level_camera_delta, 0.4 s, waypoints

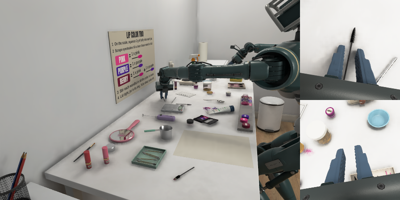R 560 305 1555, -66 71 23, 33 0 94, 18. L 70 438 1341, -5 90 44, 99 0 11, 20. Base. Camera 458, -2 32 95, 100 5 0

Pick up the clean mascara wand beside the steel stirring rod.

R500500500 L500510501 B500500500
